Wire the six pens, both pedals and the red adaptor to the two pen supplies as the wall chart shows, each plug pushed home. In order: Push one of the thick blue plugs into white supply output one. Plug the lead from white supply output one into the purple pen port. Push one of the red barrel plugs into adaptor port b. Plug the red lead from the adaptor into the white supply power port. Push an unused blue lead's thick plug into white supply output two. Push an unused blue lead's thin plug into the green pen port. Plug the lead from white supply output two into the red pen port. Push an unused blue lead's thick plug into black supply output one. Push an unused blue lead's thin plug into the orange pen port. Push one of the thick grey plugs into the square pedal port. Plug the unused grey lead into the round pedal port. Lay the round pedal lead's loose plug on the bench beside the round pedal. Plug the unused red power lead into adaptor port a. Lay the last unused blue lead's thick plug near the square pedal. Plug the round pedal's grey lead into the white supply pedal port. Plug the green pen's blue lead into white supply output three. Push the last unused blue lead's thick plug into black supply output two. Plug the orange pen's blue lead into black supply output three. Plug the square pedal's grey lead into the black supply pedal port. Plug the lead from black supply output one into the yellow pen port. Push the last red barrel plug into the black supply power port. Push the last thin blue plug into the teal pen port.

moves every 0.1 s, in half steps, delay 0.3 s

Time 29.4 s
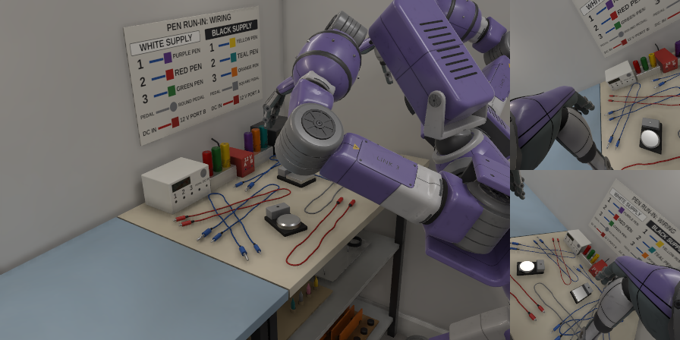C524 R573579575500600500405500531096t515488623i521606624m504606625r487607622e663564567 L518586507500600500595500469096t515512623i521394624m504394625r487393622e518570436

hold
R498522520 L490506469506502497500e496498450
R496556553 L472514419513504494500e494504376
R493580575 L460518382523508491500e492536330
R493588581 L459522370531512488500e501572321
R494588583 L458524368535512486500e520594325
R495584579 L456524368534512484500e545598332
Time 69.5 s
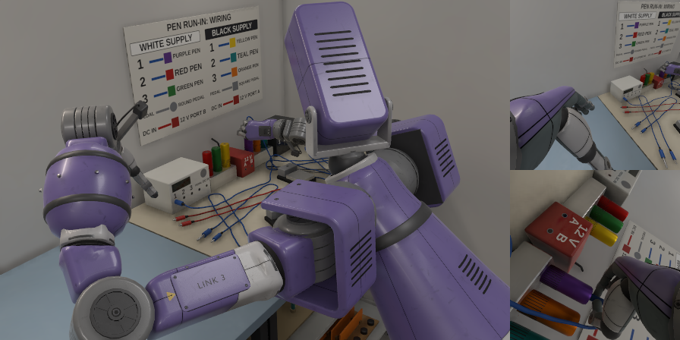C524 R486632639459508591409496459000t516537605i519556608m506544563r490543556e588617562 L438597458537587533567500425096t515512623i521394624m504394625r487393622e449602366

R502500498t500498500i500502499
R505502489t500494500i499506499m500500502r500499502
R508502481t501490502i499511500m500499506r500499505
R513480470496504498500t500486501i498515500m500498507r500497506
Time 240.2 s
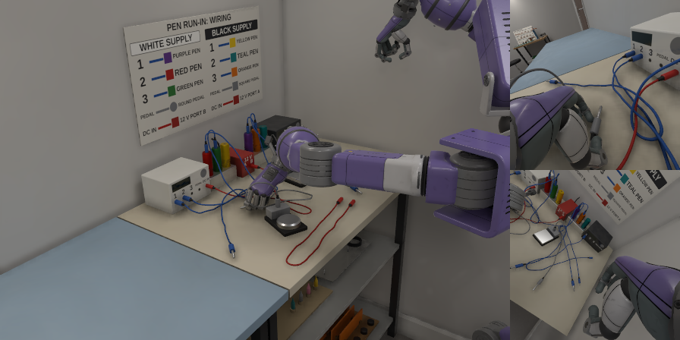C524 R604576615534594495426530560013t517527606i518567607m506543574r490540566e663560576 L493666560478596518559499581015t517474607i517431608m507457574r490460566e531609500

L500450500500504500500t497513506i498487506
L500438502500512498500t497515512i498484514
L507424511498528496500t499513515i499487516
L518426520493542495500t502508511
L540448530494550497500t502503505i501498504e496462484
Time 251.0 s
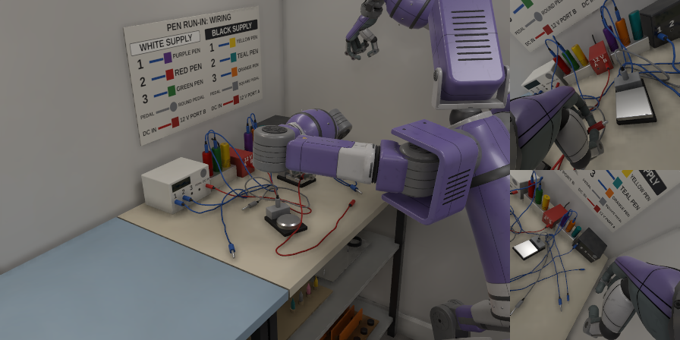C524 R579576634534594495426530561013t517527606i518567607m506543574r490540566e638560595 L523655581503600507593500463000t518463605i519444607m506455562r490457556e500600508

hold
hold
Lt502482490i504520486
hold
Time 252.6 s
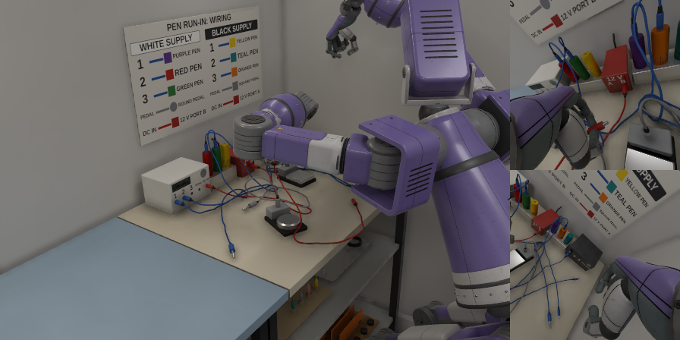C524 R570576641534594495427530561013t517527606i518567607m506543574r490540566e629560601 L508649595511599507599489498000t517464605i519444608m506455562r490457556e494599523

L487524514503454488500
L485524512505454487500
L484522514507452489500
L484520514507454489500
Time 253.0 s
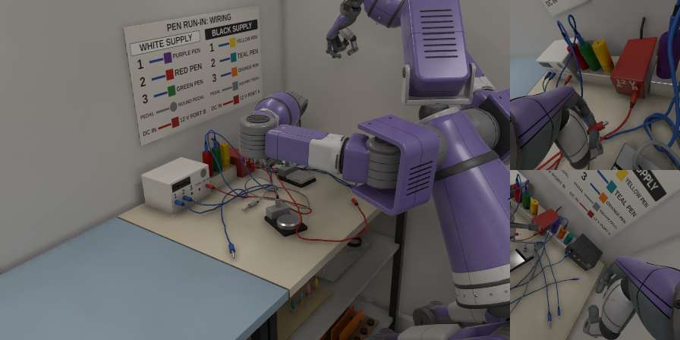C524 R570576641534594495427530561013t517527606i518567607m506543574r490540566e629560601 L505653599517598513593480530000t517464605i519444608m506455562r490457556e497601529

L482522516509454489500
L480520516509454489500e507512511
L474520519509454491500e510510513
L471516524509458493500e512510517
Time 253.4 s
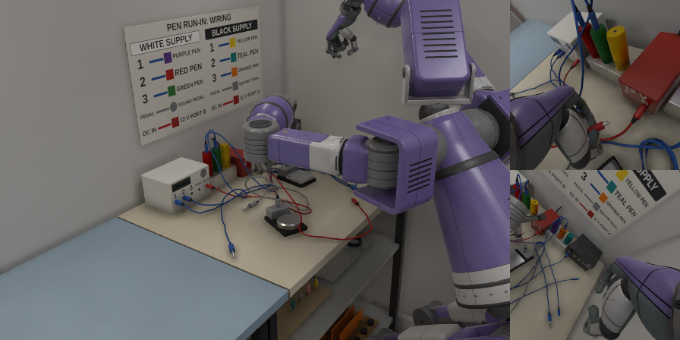C524 R570576641534594495427530561013t517527606i518567607m506543574r490540566e629560601 L501658602519595524576470558000t517464605i519444608m506455562r490457556e499606532

L469514526505474495500e514506516
L469508524
L478502517t503479487i504520486
hold
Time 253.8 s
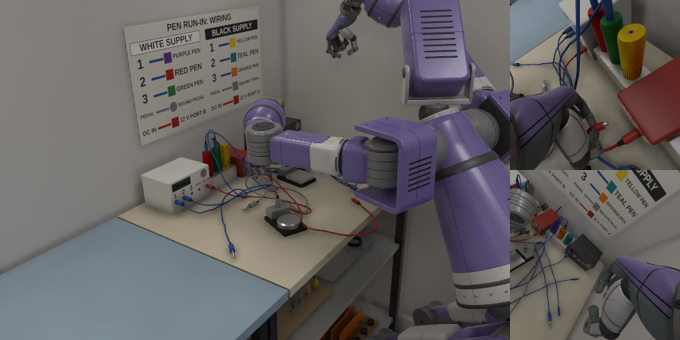C524 R570577641534594495427530561013t517527606i518567607m506543574r490540566e629560601 L495661607516593534555463575000t517464605i519444608m506455562r490457556e501608536

hold
hold
hold
L498500502500496500500
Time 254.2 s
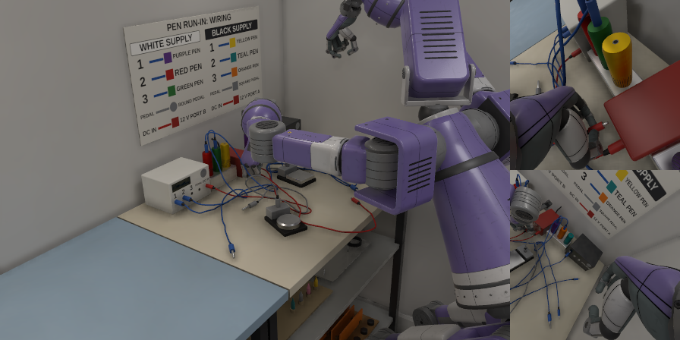C524 R570576641534594495427530561013t517527606i518567607m506543574r490540566e629560601 L493662609516593534554463575000t517463605i519444608m506455562r490457556e503607538

L498500502500492498500
L498500504498492496500
L496500504498492496500
L495500507
L493500507500498500500
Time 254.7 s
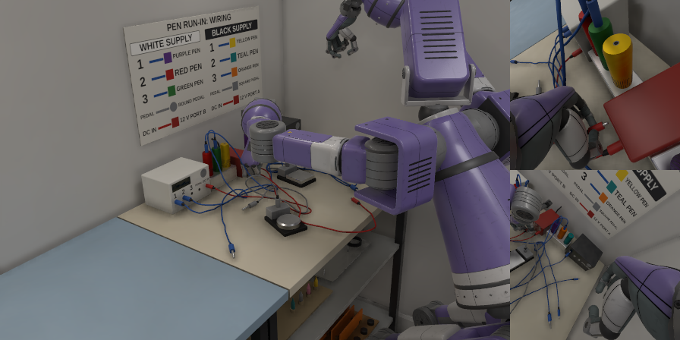C524 R570576641534594495427530561013t517527606i518567607m506543574r490540566e629560601 L492662609516592535552462577000t517463605i519444608m506455562r490457556e504608539

L491500507
L491498507
hold
L496500502
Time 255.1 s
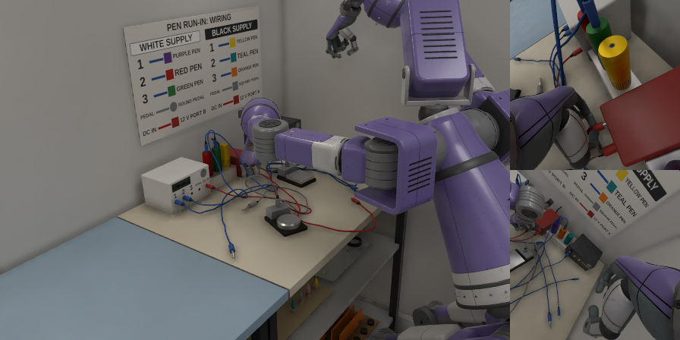C524 R570576641534594495427530561013t517527606i518567607m506543574r490540566e629560601 L491662611516593534549463579000t517463605i519444608m506455562r490457556e506607541

hold
hold
hold
L498500502
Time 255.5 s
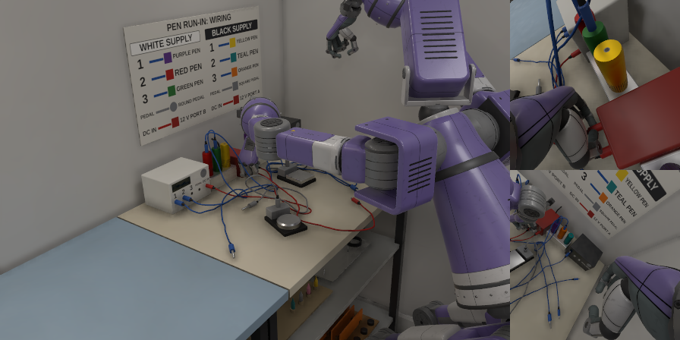C524 R570576641534594495427530561013t517527606i518567607m506543574r490540566e629560601 L490662611516593534549463579000t516463605i519444608m506455562r490457556e506607541

L496500504
L493500507
L491500507
L489500509
L487500510
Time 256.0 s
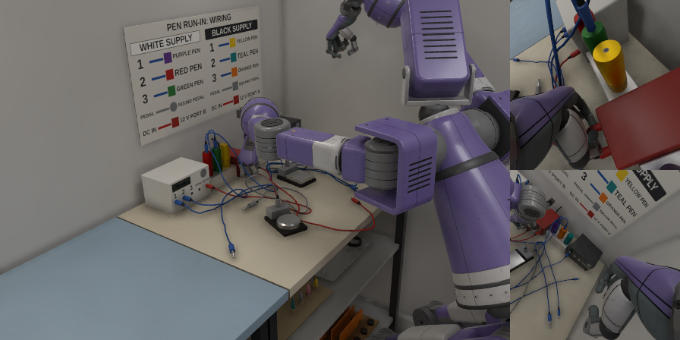C524 R570576641534594495427530561013t517527606i518567607m506543574r490540566e629560601 L490662611516593534549463579000t516463605i519444608m506455562r490457556e507607542

L485500512
L487500512
L489500509
hold
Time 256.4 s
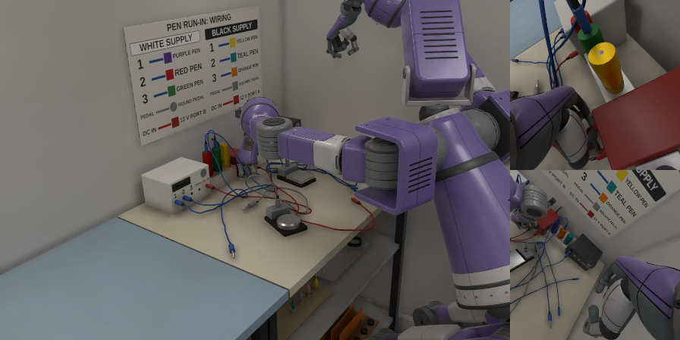C524 R570576641534594495427530561013t517527606i518567607m506543574r490540566e629560601 L489662612516593534549463579000t514463605i519444608m506455562r490457556e508607543

L491500507
L491500507
Lt506485491i504517489
L496500502t502495498i501507497
L500500498t500501500i500500501
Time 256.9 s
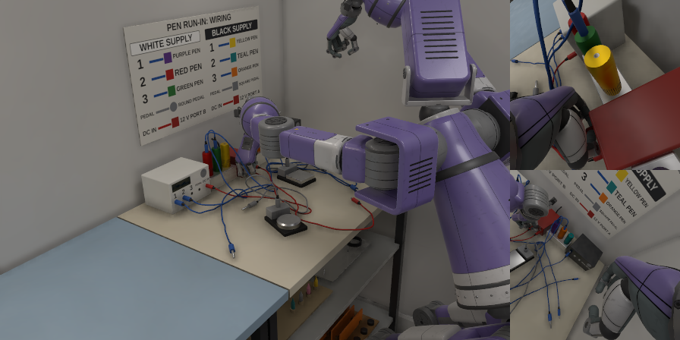C524 R570576641534594495427530561013t517527606i518567607m506543574r490540566e629560601 L488662613516593534549463579000t513462605i519444608m506455562r490457556e509607544

L502500498t500501500i500499500
Lt500501499i500499499
Lt500502499i500498499
L500496498t500506500i499494499m500501502r500501502
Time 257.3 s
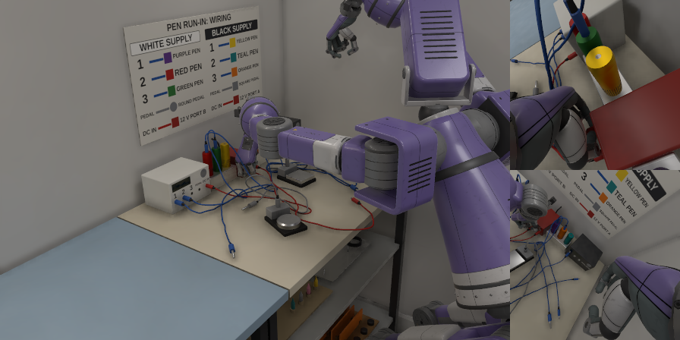C524 R570576641534594495427530561013t517527606i518567607m506543574r490540566e629560601 L488661613515593535549462579001t513464606i518442609m506455562r490457556e507607543

L496488496t502512501i499488499m500501506r500501505
L495478495t502515502i498485499m500502507r500502506
L504466483500502500500t501514504i498484502m500501507r500502506
L518454468500506500500t499515512i498484511m500500506r500501505
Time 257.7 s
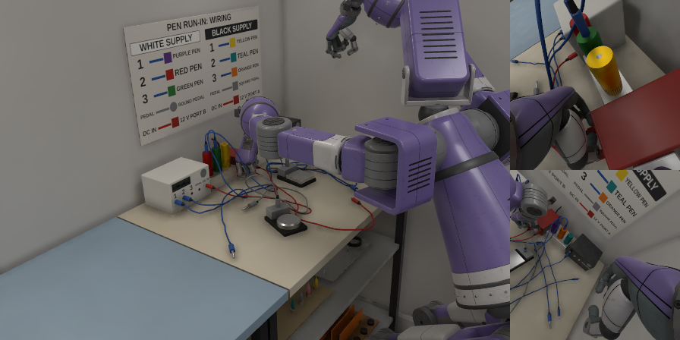C524 R570576641534594495427530561013t517527606i518567607m506543574r490540566e629560601 L488660612516593534549463579010t513471605i517435608m506456565r490458558e507607543

L541444451498518502500t500515516i499485517e458472447
L562438442499530506500t502512513i500491513r500500502e459450440
L578444443497542508500t502505507i500497506m500500501e469434445
Re500500500 L588454447497548508500t502501502e483428456
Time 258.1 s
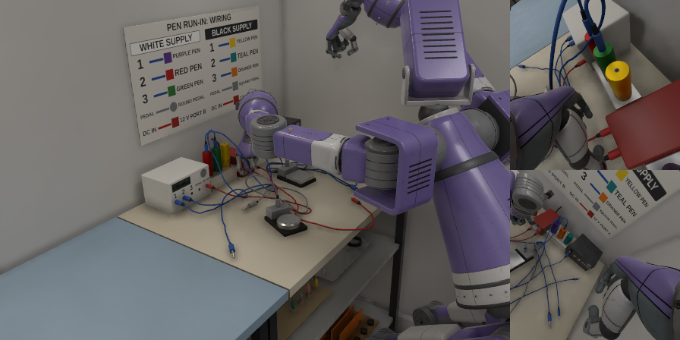C524 R570576641534594495427530561013t517527606i518567607m506543574r490540566e629560601 L492651606517593533554463576040t514490618i515413620m506457573r490460565e501603536

L592468461497552506500t502501501e499428474
L592476475497554506500t501501500e507448491
L588484492497554508500t499501500e513470509
L581490507499554508500e516484520
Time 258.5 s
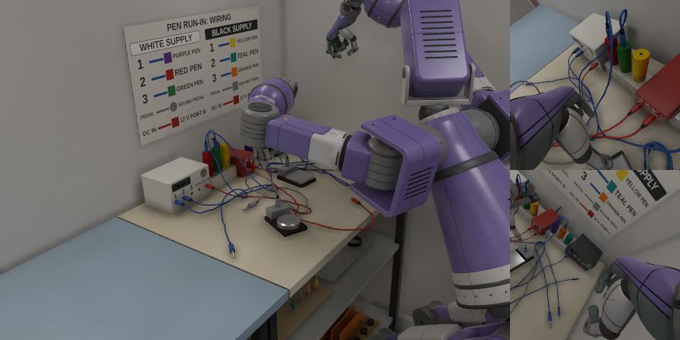C524 R570576641534594495427530561013t517527606i518567607m506543574r490540566e629560601 L509642596520594527578468554047t516496625i515410625m506457574r490460566e497589526

L578496515501554508500e521488528
L575498521503552508500
L570502526505552507500
L564504531505552507500
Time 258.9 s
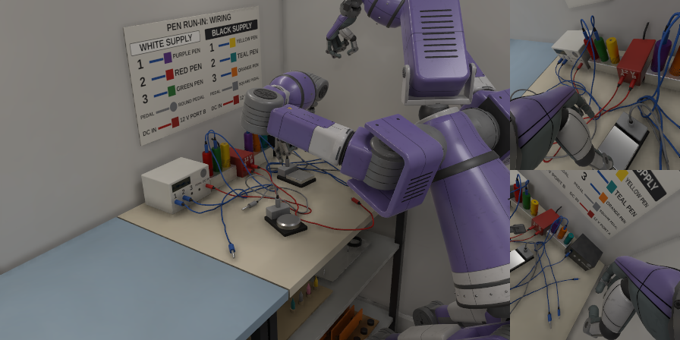C524 R570577641534594495427530561013t517527606i518567607m506543574r490540566e629560601 L527639596522596518595474520048t516497625i515410626m506457574r490460566e501584529

L562508535507554507500
L561508537507554507500
L557510540509554507500
L553512540509554505500
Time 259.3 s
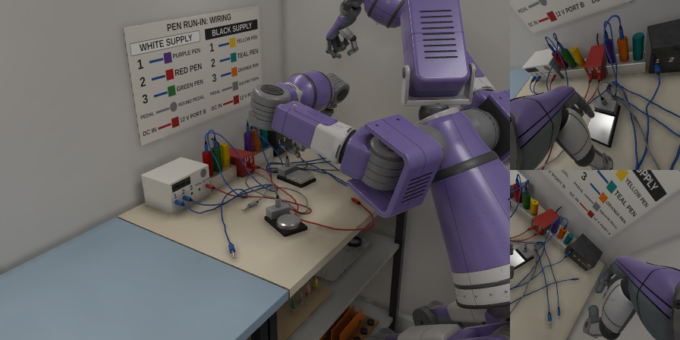C524 R570576641534594495427530561013t517527606i518567607m506543574r490540566e629560601 L541640602522597513597480483048t516497625i515410626m506457574r490460566e505584535

L551514540509552505500
L551514542510552503500
L552516546510554503500
L550518549510554501500
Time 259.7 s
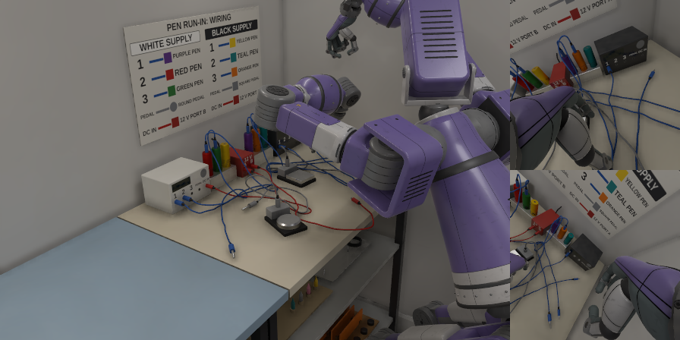C524 R570576641534594495427530561013t517527606i518567607m506543574r490540566e629560601 L552642610522597509583487446048t515497625i515410626m506457574r490460566e508586540

L550522552510552501500e512524519
L549524557512552499500e514522518
L547526559512552499500
L550528563512552497500
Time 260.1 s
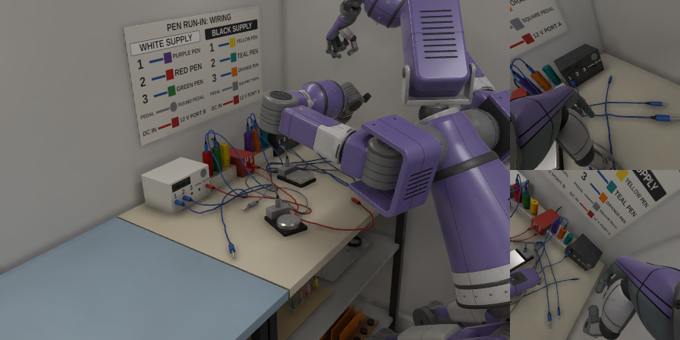C524 R570576641534594495427530561013t517527606i518567607m506543574r490540566e629560601 L563646620523597507556492418048t515497625i515410626m506457574r490460566e511591545

L547532561510544497500
L540528552508532497500
L530528537504516498500
L523526522
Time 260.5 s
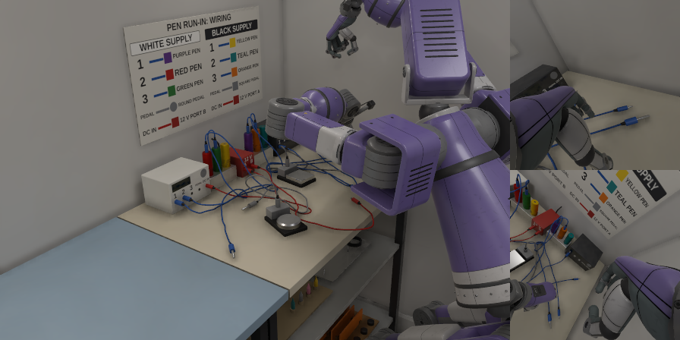C524 R570577641535594495427530561013t517527606i518567607m506543574r490540566e629560601 L574652633526596505524498403048t515497625i515410625m506457574r490460566e516598550

L511518511
L502506504502500500500
hold
hold
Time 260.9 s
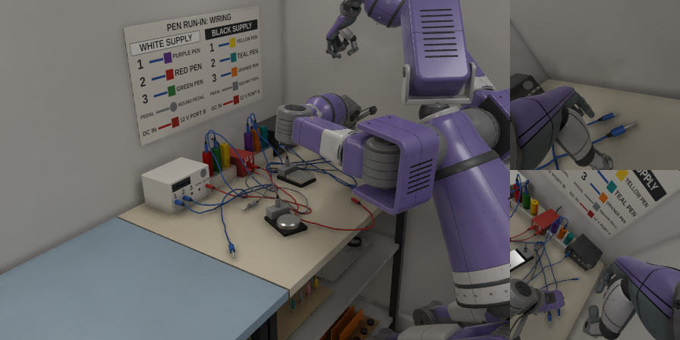C524 R570576641534594495427530561013t517527606i518567607m506543574r490540566e629559601 L579657638527596504516499401048t515497625i515410626m506457574r490460566e521603554

L514496496488500503500
L529492493475500509500
L537490492469502512500
L535496492471502511500
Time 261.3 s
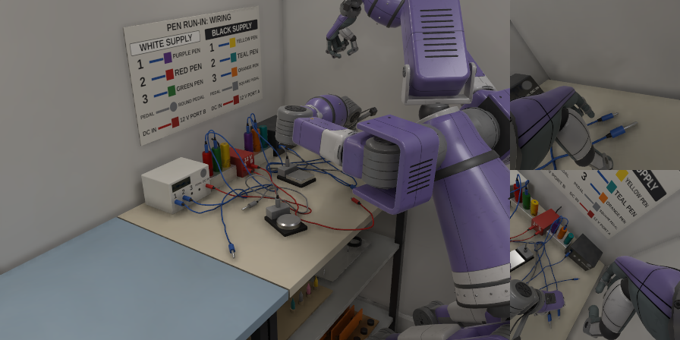C524 R570576641534594495427530561013t517527606i518567607m506543574r490540566e629560601 L579657638526596502516498401048t515497625i515410626m506457574r490460566e522602555

L529504493479502509500
L523512493487502506500e534516518
L511518495492500503500e515524508
L505520495e507524505
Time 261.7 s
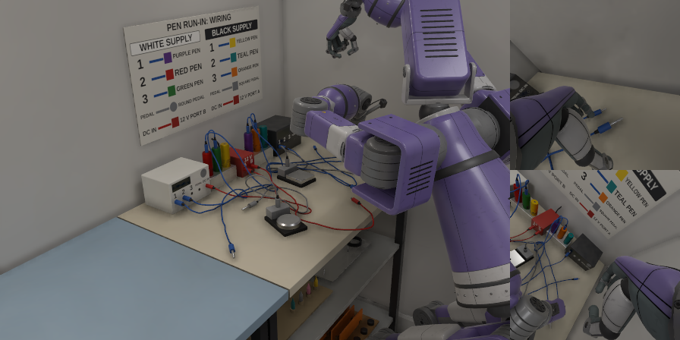C524 R570576641534594495427530561013t517527606i518567607m506543574r490540566e629559601 L586656635519597483516480403048t515497625i515410626m506457574r490460566e533599561

L502512486e489520495
L505506471e479514490
L504500467
L504498469
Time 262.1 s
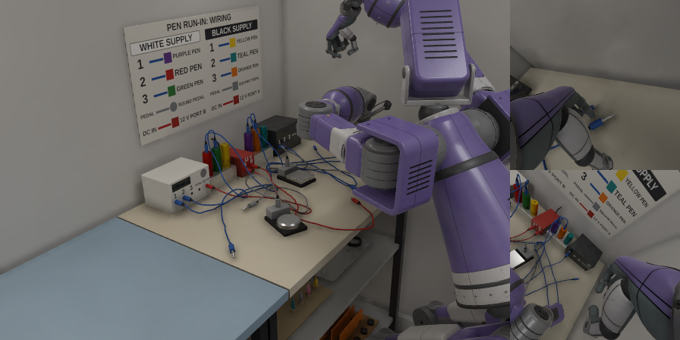C524 R570576641534594495427530561013t517527606i518567607m506543574r490540566e629560601 L588659633518596479516476404048t515497625i515410626m506457574r490460566e535604561

L502486482
L502474496
L500480502
hold
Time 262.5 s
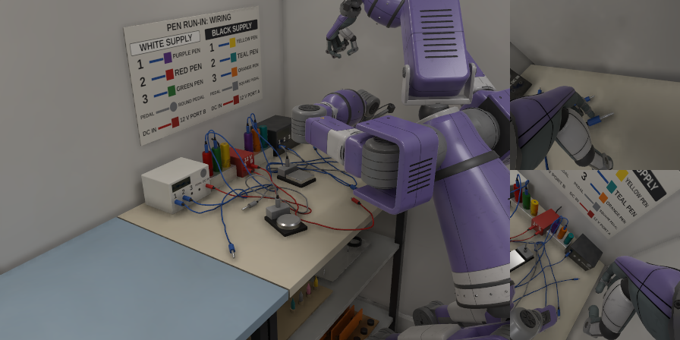C524 R570577641534594495427530561013t517527606i518567607m506543574r490540566e629560601 L589658628518596480516477404048t515497625i515410626m506457574r490460566e531604560

hold
hold
L495500505504502500500t500497496i500505492
L487500508508504497500t500492490i501510484
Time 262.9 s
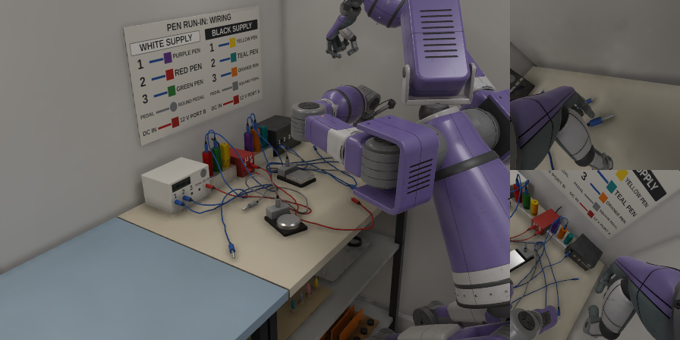C524 R570576641534594495427530561013t517527606i518567607m506543574r490540566e629560601 L589656628518596479516476404048t515497625i515410626m506457574r490460566e531603560

L483502510510504497500t500489483i501510483
L483502510511504495500t500490486i501509490
L485504510513506494500t501490492i502510497
L485502510513506494500t501490497i501510500
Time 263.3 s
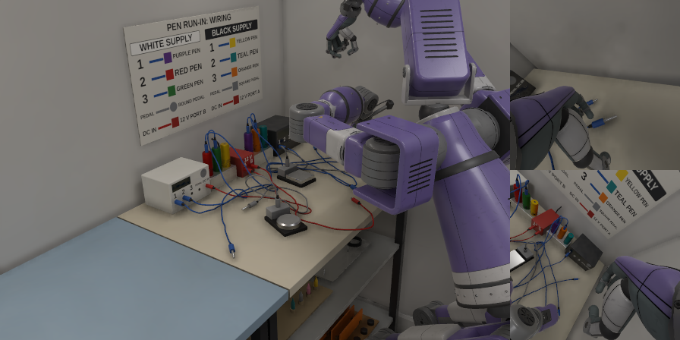C524 R570576641534594495427530561013t517527606i518567607m506543574r490540566e629560601 L587656629519597483514481403034t516488615i516421611m506457574r490460566e528604558

L485502510513506494500t501495499i501505500
L485502510513504492500i500504500
L483502510513504492500
L485502510511506495500t500499500
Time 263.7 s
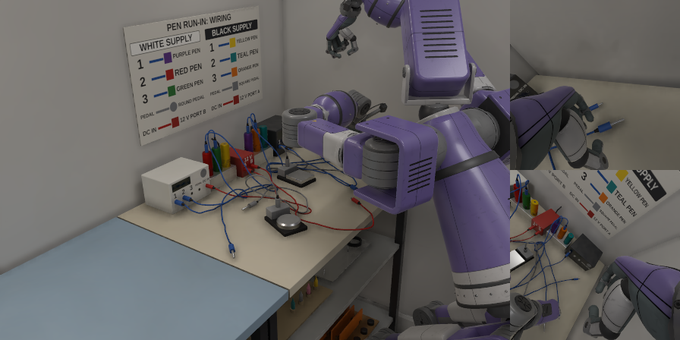C524 R570576641534594495427530561013t517527606i518567607m506543574r490540566e629560601 L584656632522597492509490401018t517477607i517432608m506457574r490460566e524606556

L485502510509504495500t500496500
L485504510509504495500t500499499i500501499
L489502507t500496499i501505498m500500499r500499499
Lt500500499i500501500m500499500r500500501
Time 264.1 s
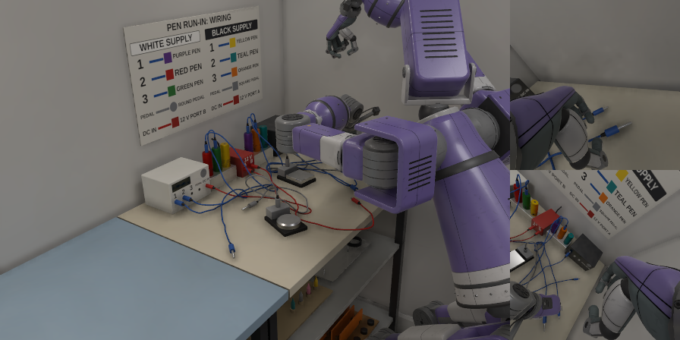C524 R570576641534594495427530561013t517527606i518567607m506543574r490540566e629560601 L581657634526597499505497400015t517476607i517434608m506457574r490460566e519609553

Lt500496499i500503499m500500499r500500499
Lt500500501i499497501m500500501r500500501
L504502500
L520514500e511498509
L534528502500502500500i500499500
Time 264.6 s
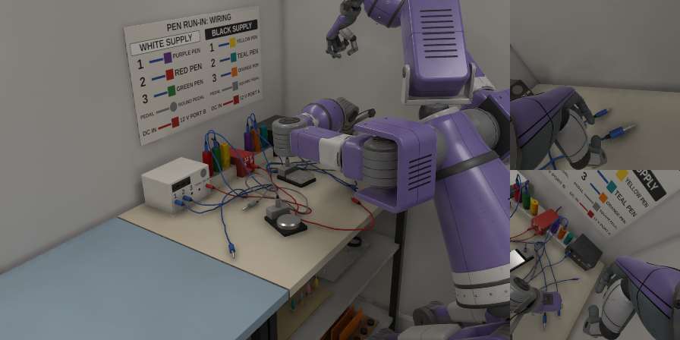C524 R570576641534594495427530561013t517527606i518567607m506543574r490540566e629560601 L580657635527596501504500400011t517472605i518436607m506457573r490460565e518610552

L534534502
L522532501500502500500
L514528498
L506522499
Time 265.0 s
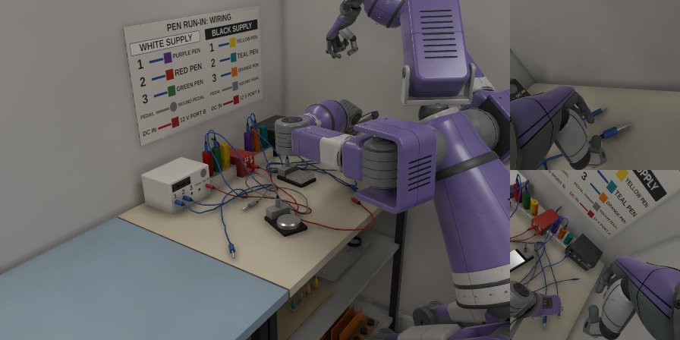C524 R570576641534594495427530561013t517527606i518567607m506543574r490540566e629560601 L584661635527596501503500400013t517473607i517433608m506457574r490460566e521612554

L504518500
L502514500
hold
hold
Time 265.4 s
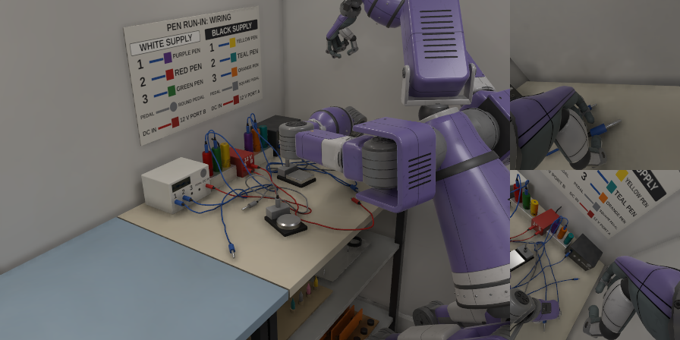C524 R570576641534594495427530561013t517527606i518567607m506543574r490540566e629560601 L587666635527596501503500400013t517473607i517433608m506457574r490460566e523615555

Lt500495500i500505500
L500502502
Li501505500
Li500505500
